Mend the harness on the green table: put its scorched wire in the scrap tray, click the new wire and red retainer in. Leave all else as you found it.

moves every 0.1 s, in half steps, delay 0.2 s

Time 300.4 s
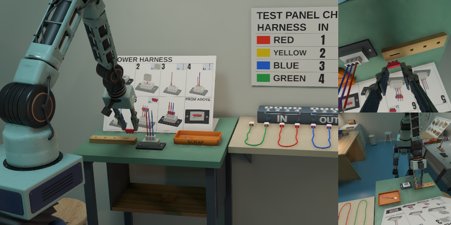C517 R459654724513584553403499525033e436526634

R575464502501502498500
R565480495
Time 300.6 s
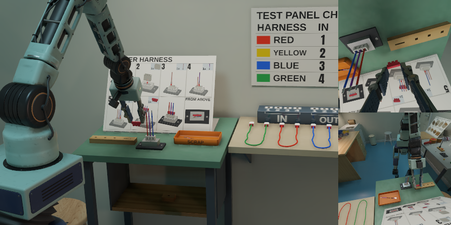C517 R466648725513584553403499525033e437524632

R550490490
R530502484
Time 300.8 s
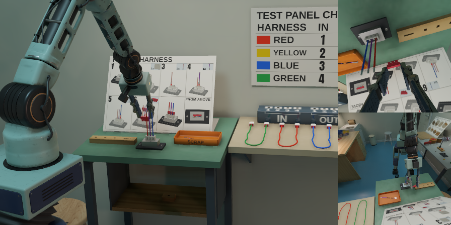C517 R474646725513584553403499525033e440524630

R511510476
R497524460
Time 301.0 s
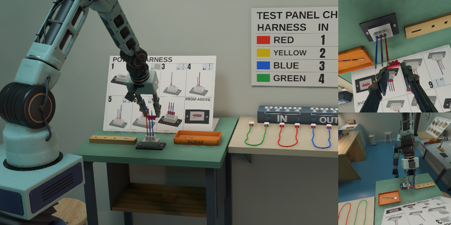C517 R477645723513584553403499525033e443525629

R491532448
R487532451
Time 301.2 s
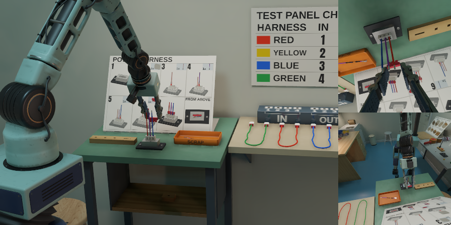C517 R477648719513584553403500525033e445524626

R489524462
R494514480
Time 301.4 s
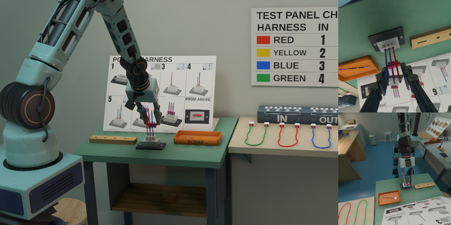C517 R476651713514583553403500525033e449525623

hold
hold
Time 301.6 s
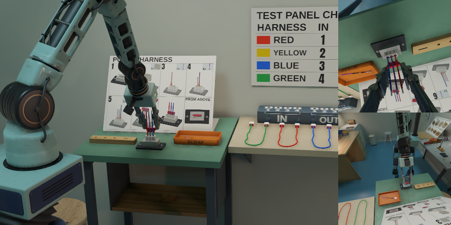C517 R475653711513584553403500525033e450525622

hold
hold
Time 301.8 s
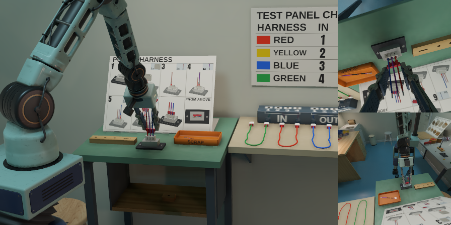C517 R475653711513584553403499525033e450525622

R499502497
R500506493499500502500
R499506494
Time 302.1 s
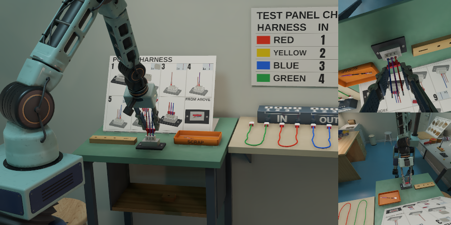C517 R475653711513584553403499525033e450525622

R499506497
R500508500
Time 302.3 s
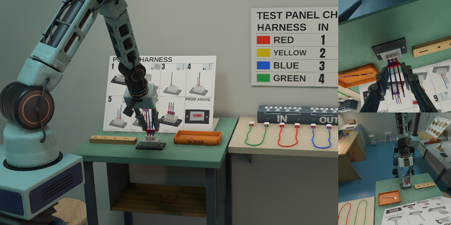C517 R475654710513584553403499525033e451525621

R500510500
R500510500
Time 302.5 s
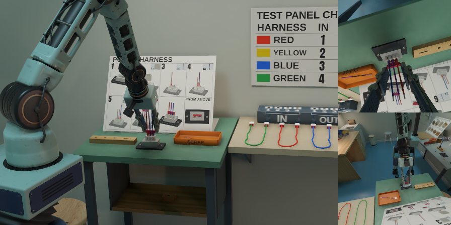C517 R475655710513584553403499525033e452526622

R498510499
R498508499
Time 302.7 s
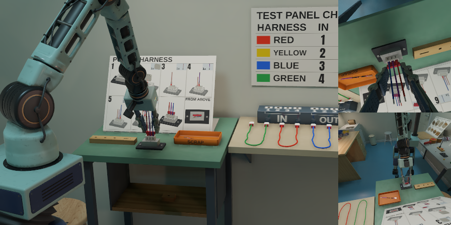C517 R475656710513584553403499525033e452526622

R500508500
hold
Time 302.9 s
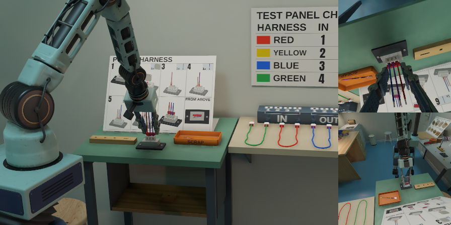C517 R475656710513584553403499525033e453527622

hold
R498504499
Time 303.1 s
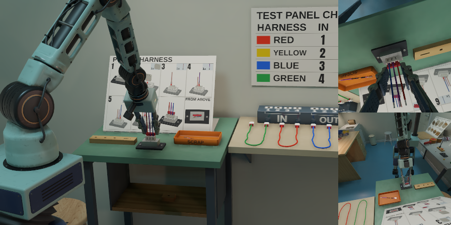C517 R475657710513584553403499525033e453527622

R499500497
R499498497
R500500500500500500500
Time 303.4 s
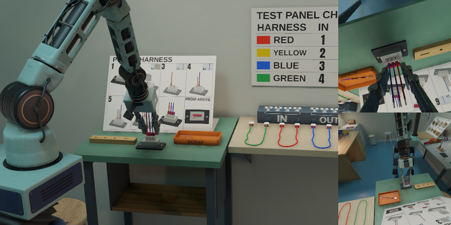C517 R475657710513584553403499525033e453527622

hold
hold
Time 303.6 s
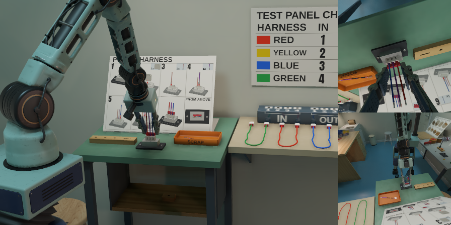C517 R475657710513584553403499525033e453527622

hold
hold
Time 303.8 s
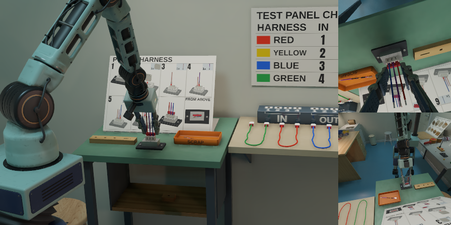C517 R475657710513584553403499525033e453527622

hold
R500500500500500500515
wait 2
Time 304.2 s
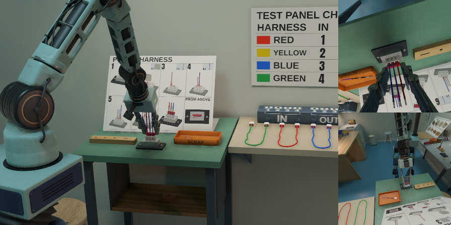C517 R475657710513584553403499525034e453527622

hold
R501498498500500500522
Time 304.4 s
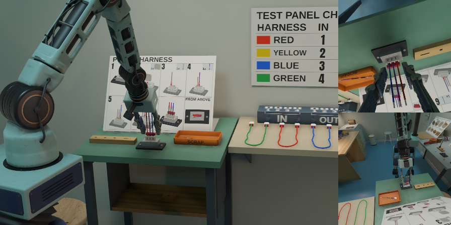C517 R475657710513584553403499525048e453527622

R499482497
R499460497
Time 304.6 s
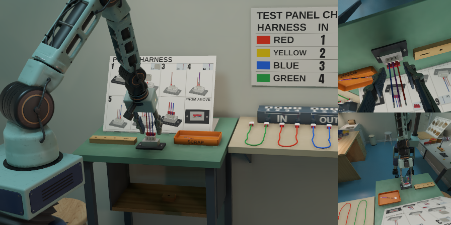C517 R475656710513584553403499525054e453527622

R497440491
R497428483
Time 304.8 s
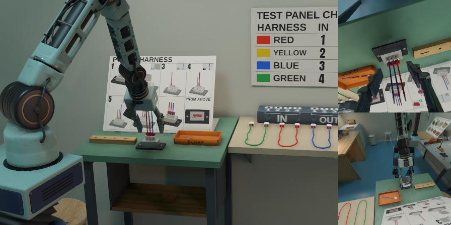C517 R475652709513584553403499525070e450524620

R495422478
R493422474
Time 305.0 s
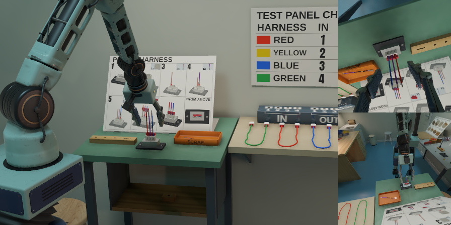C517 R475644708513584553403499525070e446519616

R494420472
R494422472
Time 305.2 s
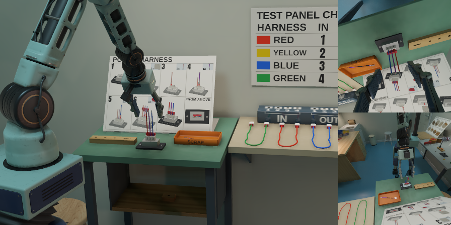C517 R474636705513584553403499525070e440514611

R495432478
R497448483
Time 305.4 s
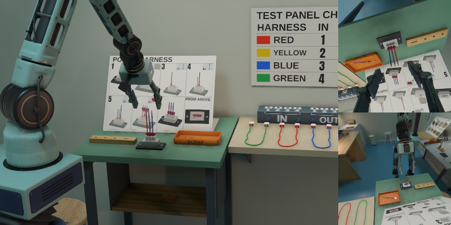C517 R473627702513584553403499525070e434510606

R499472490
R501490496
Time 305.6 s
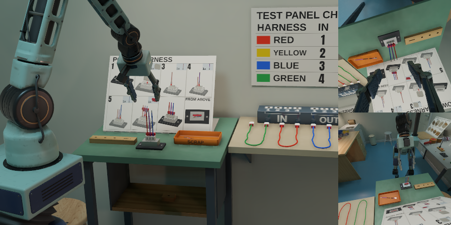C517 R473621700513584553403499525070e430508602

hold
hold
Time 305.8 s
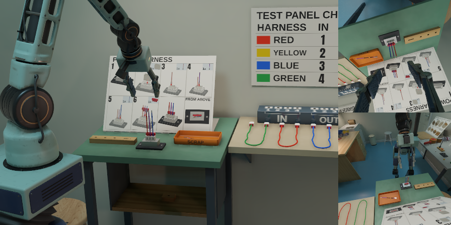C517 R473620699513584553403499525070e429508601

hold
hold
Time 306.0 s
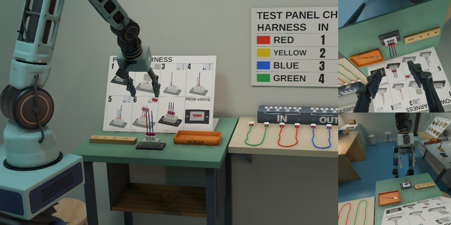C517 R473620699513584553403499525070e429508601

hold
hold
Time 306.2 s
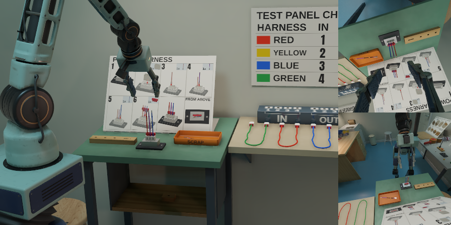C517 R473620699513584553403499525070e429508601

hold
hold
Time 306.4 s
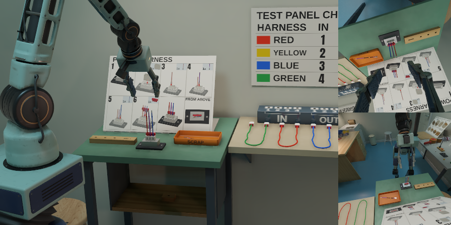C517 R473620699513584553403499525070e429508601

hold
hold
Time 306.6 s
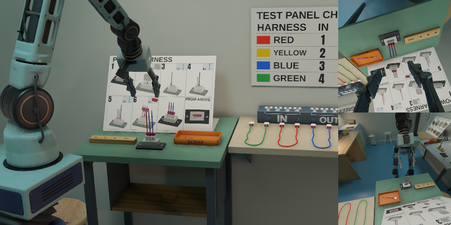C517 R473620699513584553403499525070e429508601

done
